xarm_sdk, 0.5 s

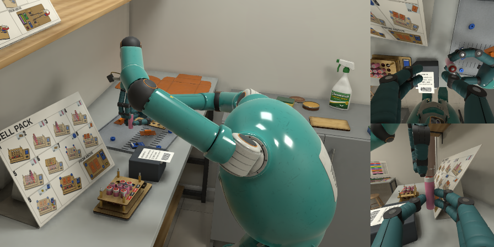R 507 -69 148, 30 95 1, 95 -30 1, 14, tips 0 -20 145, 12 11 147, -12 11 146. L 499 -17 208, 0 8 -100, -8 -99 -8, 36, tips 0 27 145, 12 -26 146, -12 -26 147. Base. Camera 28 1426 858, 17 -90 -41, -98 -21 6
right.set_servo_cartesian([507.3, -68.7, 148.3, 57.5, -89.4, -165.1])
right.set_gripper_position(92)
right.move_thumb(0.0, -19.6, 145.4)
right.move_index(11.5, 11.4, 146.8)
right.move_middle(-11.5, 11.0, 146.1)
left.set_servo_cartesian([499.3, -17.4, 208.2, -175.6, 0.6, -4.4])
left.set_gripper_position(244)
left.move_thumb(0.0, 27.0, 145.1)
left.move_index(11.5, -26.3, 146.5)
left.move_middle(-11.5, -26.4, 146.9)
base.move(0.0, 0.0, 0.0)

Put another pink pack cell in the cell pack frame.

right.set_servo_cartesian([507.1, -69.0, 148.4, 58.8, -89.4, -166.4])
right.set_gripper_position(3)
right.move_thumb(0.0, -11.0, 143.0)
right.move_index(11.5, 4.9, 144.6)
right.move_middle(-11.5, 4.9, 143.6)
left.set_servo_cartesian([511.2, -65.9, 210.3, -175.8, 0.1, -4.4])
left.set_gripper_position(247)
left.move_thumb(0.0, 27.1, 145.0)
left.move_index(11.5, -26.4, 146.4)
left.move_middle(-11.5, -27.3, 146.8)
base.move(0.1, 0.2, 0.0)
